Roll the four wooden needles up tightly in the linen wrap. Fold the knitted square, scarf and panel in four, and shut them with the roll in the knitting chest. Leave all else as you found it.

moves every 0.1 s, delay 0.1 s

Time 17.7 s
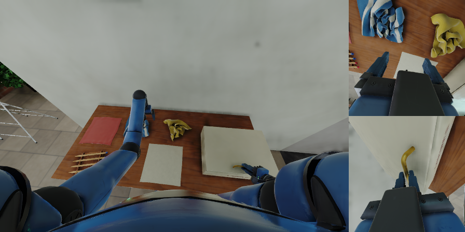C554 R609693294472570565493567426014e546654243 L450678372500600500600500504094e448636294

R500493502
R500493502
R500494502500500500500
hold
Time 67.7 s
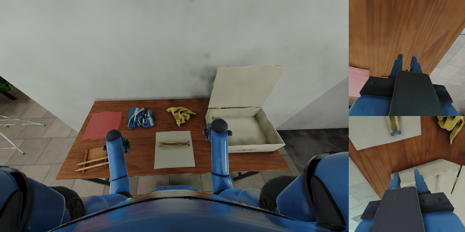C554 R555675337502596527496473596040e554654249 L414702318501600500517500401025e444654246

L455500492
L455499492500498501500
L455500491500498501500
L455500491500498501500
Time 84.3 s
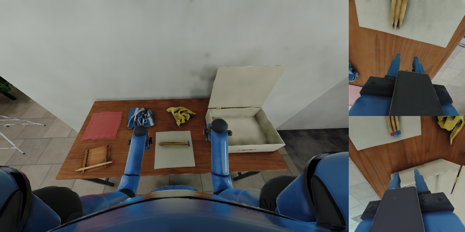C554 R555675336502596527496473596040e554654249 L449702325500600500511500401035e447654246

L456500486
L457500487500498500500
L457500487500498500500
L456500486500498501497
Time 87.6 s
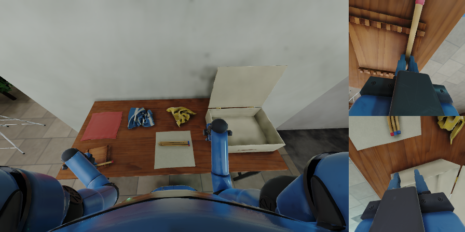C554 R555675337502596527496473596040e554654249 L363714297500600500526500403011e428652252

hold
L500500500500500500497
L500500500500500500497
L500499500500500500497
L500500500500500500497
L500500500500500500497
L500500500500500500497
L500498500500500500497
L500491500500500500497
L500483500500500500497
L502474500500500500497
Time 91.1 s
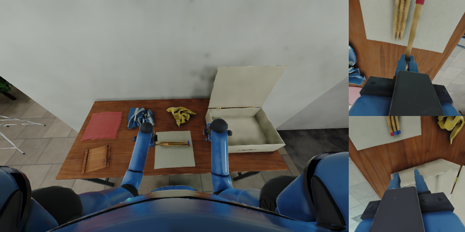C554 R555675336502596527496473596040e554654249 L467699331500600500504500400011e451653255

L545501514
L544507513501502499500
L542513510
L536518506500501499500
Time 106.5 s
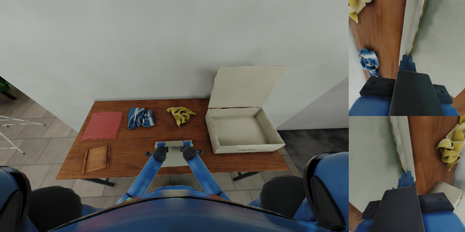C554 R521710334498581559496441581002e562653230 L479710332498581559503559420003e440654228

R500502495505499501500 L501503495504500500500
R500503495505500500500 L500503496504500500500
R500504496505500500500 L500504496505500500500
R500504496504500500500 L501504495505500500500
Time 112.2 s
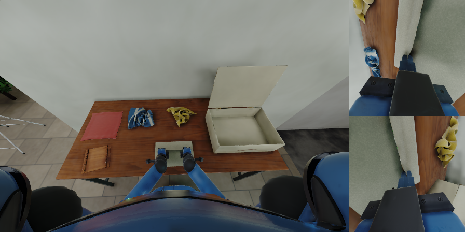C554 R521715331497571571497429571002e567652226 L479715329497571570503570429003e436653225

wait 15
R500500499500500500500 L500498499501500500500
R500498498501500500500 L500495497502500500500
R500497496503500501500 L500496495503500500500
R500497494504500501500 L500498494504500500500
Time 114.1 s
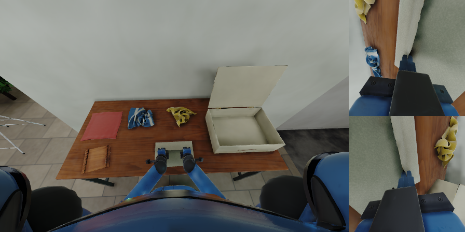C554 R521714330497570571497429570002e567652225 L479714328497570571503571430003e435652224

R500499494505500500500 L501499494505500500500
R500500494505500500500 L501500495505500500500
R501502495505500500500 L500502495505500500500
R501503496504500500500 L500503495504500500500
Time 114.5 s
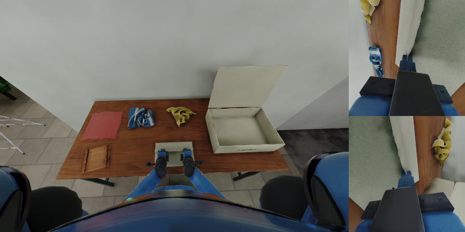C554 R521714327497565576497424564002e571650224 L479714326497565576503576435003e432652222

R500503497502500500500 L500503496503500500500
R500502497 L500502498
L500501499
hold
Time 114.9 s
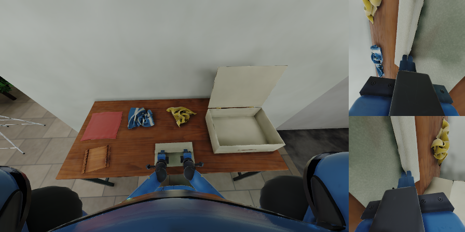C554 R521715326497562578497422562002e572650223 L479715324496562579503579438003e431651222

R500500500
hold
L500500500
hold
hold
R500500500
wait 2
R500498500500500500508 L500498500500500500508
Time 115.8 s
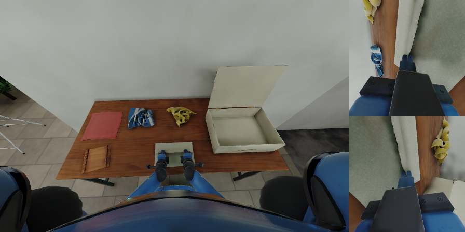C554 R521715326497562578497422562002e572650223 L479715324496562578503579438003e431651222

R500496499500500500510 L500496499500500500510
R500496499 L500497499
L500498499
R500499499
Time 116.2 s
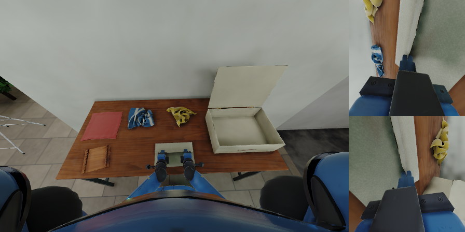C554 R521714326497562578497422562002e572650223 L479714324496562578503579438004e431651221

R500499498 L500499499
R501497497 L500497497
R501495494 L500495494
R500494492 L500494491
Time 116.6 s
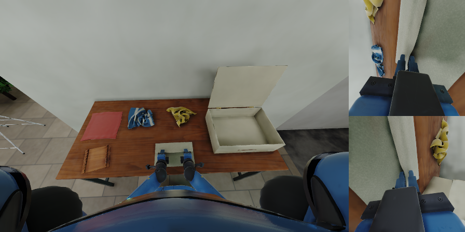C554 R521713325497562578497422562012e573650222 L479713323496562578503579438013e430651221

R500492491 L500492490499500500500
R500491490497500500500 L501491491496500500500
R500490491492500500508 L500490492492500500508
R500488494487500500500 L500489493487500500500
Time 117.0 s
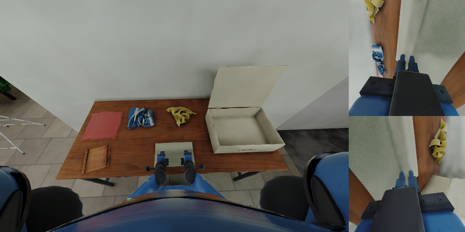C554 R522710320497565576497424565012e577648221 L479709319496565576503576435013e427650219

R500488496485500499500 L500488495485500499500
R500492498490500499500 L501492498490500499500
R499497499496500500500 L501497499496500500500
hold
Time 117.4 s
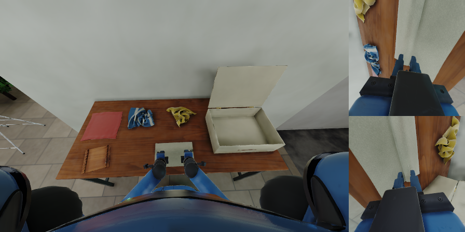C554 R522705319498577564496436577020e574649220 L479706317497577564503564423021e429651219

R500500500
hold
hold
hold
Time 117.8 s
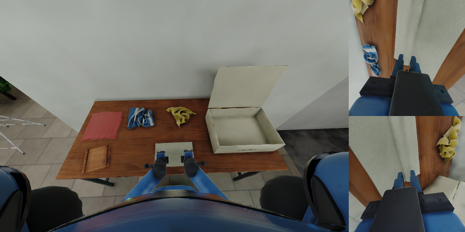C554 R522706319498577564497436577020e574649221 L479705317497577564503564423021e429651219

R500501502497500500504 L500501503497500500504
R499501504494500500511 L501501505495500500511
R497501507492500500500 L503501507492500499500
R496501508489500499521 L503502508488500499513
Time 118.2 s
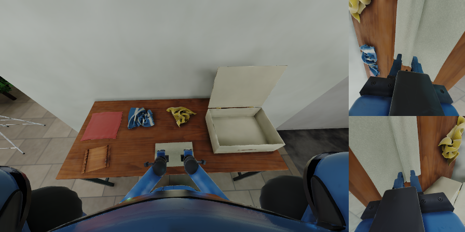C554 R521706320498581559497441581021e572650222 L480706318497580559503560420032e431651221

R496502509486500499500 L503502510486500500500
R496502511485500500510 L503502511485500500510
R496502511485500499500 L503502511485500499500
R495502511485500499510 L504501511485500499510
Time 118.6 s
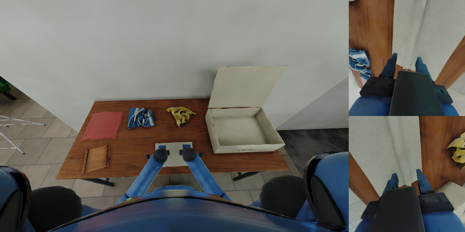C554 R519707325499592539496461592051e561654233 L481707323498592539504539408052e442654231

R495501511485500499500 L504501511485500500500
R496501510485500499509 L504501511485500500509
R496502510485500500500 L503502511485500499500
R496503511485500500503 L503503511485500499500
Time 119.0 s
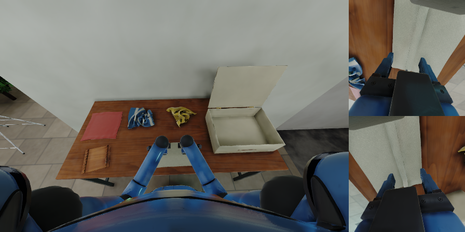C554 R517708329499599517495483598070e552654248 L483708328499599517504517401071e450654246

R497507512486500499500 L502508511486500500500
R498513512488500499500 L501513511488500500500
R499515507493500500500 L500515508493499500500
R500514502 L500514503498499500503
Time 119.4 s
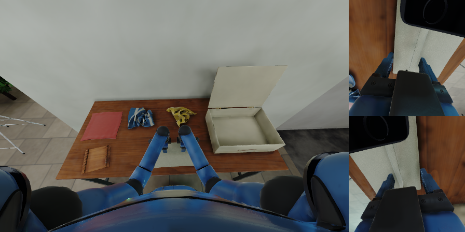C554 R516713334500600500495500600073e547653260 L483713332500600499504499400071e454652258

R500510499500500500500 L500510499500500500500
R500506499 L500506498
R500504500 L500504499
R500503500 L500503500
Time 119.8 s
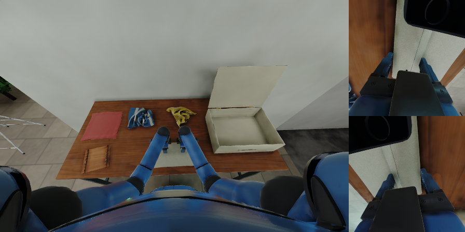C554 R516717334500600500495501600073e547653261 L483716333500600499505499400074e454652259

hold
R500501500 L500501500
hold
hold
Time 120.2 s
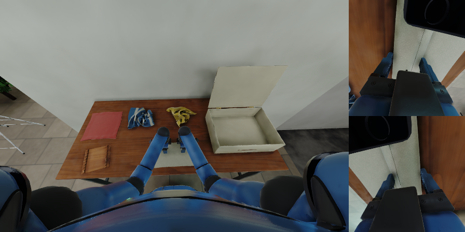C554 R516717334500600499495501600073e547653260 L483717332500600499504499400074e454652258

hold
hold
hold
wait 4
R500500500500500500495 L500500500500500500495
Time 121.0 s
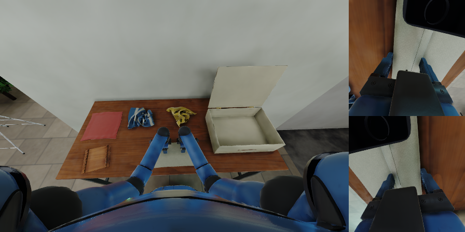C554 R516717334500600500495500600073e547653261 L483717332500600499504499400074e454652259

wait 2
L500500500500500500504
L500500500500500500509
hold
R500500500500500500496 L500499500500500500497
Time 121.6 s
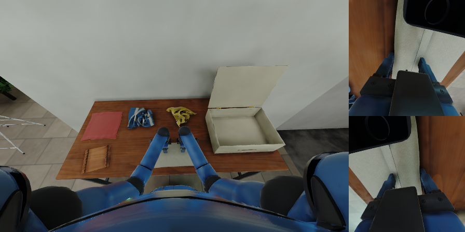C554 R516717334500600500495500600068e547653261 L483717332500600499504499400068e454652259

hold
hold
hold
R500499500500500500496 L500500500500500500495
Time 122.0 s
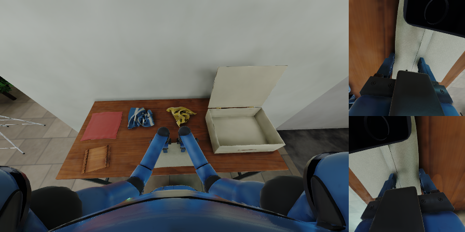C554 R516717334500600500495500600064e547653261 L483717332500600499504499400065e454652259

hold
R500500500500500500497 L500500500500500500497
hold
R500500501 L500500501500500500495
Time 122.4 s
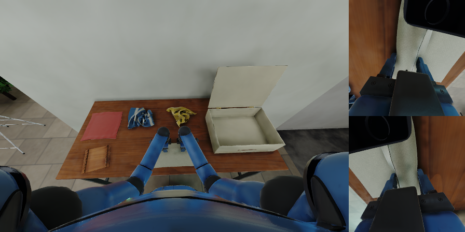C554 R516717334500600499495501600057e547652261 L483717333500600499504499400057e454652259

R500500502 L500500502
R500500502500500500497 L500499503500500500496
L500499503
R500500501500500500497 L500500502500500500496
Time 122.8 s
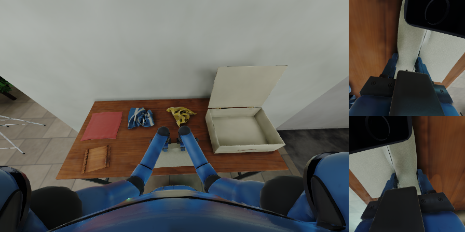C554 R516717335500600499495501600054e547652262 L483717334500600499504499400048e455652260

L500500502
R500499501500500500496 L500499502500500500496
R500499501 L499499502
R500500502500500500496 L499500502500500500496
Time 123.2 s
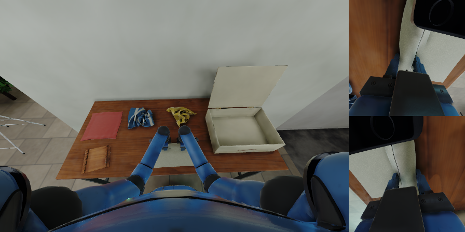C554 R516717335500600499495501600047e547652262 L483717334500600499504499400040e455651261

R500500502 L500500502
R500500502500500500496 L500500502500500500494
L500500502
R500500502500500500496 L500500503500500500497
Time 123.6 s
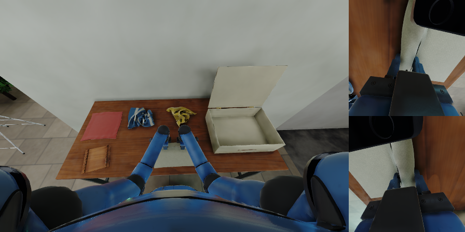C554 R516717336500600499495501600040e546652263 L483717335500600499504499400032e455651262

L500500502
R500499502500500500496 L500500502
R500500502 L500500502
R500500502
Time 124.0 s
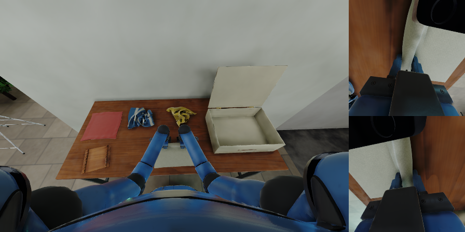C554 R516717337500600499495501600032e546652264 L483717336500600499504499400029e455651263

hold
hold
hold
R500500501500500500493 L500500500501500500494
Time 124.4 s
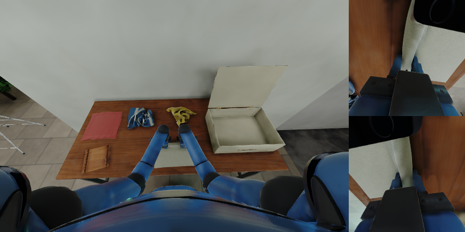C554 R516717337500600499495501600032e546652264 L483717337500600499504499400029e455651263

R499500501501500500500
hold
R500500500500500500504 L500500500
hold
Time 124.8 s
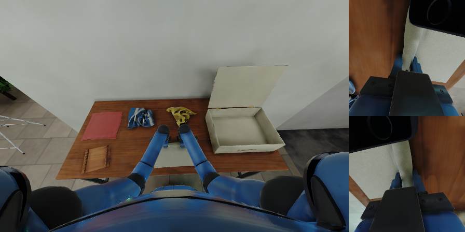C554 R516717338500600500495500600027e546652264 L483717337500600500504500400025e455651262

R500500500
hold
hold
hold
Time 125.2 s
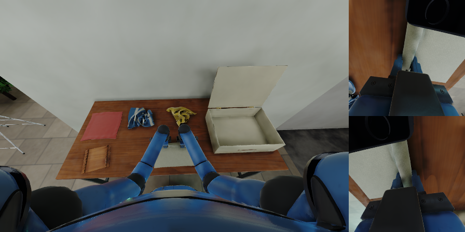C554 R516717338500600500495500600027e546652264 L483717337500600500504500400026e455651262

hold
hold
hold
hold
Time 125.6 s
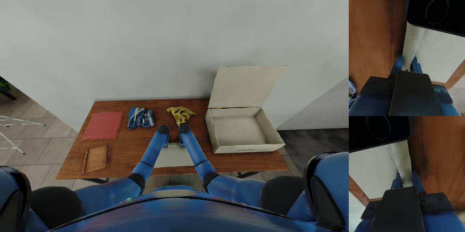C554 R516717338500600500495500600028e546652264 L483717337500600500504500400026e455651262

hold
hold
L500500500
hold
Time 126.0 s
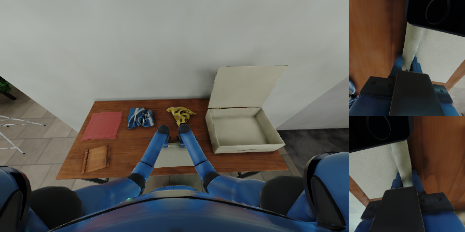C554 R516717338500600500495500600027e546652264 L483717337500600500504500400026e455651262

hold
hold
hold
hold
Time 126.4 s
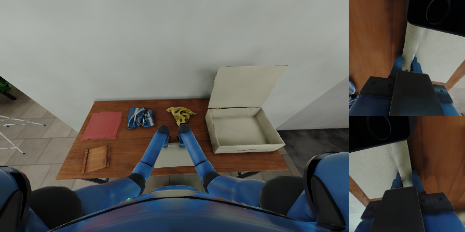C554 R516717338500600500495500600027e546652264 L483717337500600500504500400025e455651262

hold
hold
hold
hold
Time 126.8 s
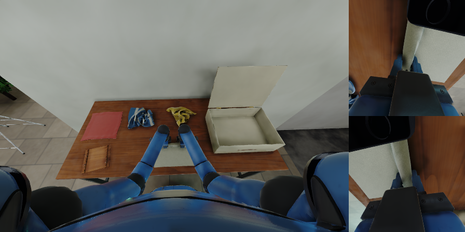C554 R516717338500600500495500600028e546652264 L483717337500600500504500400026e455651263

hold
hold
L500500500
hold
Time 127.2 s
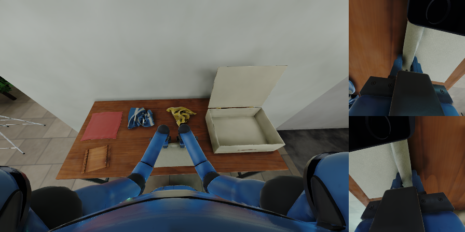C554 R516717338500600500495500600028e546652264 L483717337500600500504500400026e455651263

hold
hold
R500500500500500500510 L500500500500500500510
L500501501
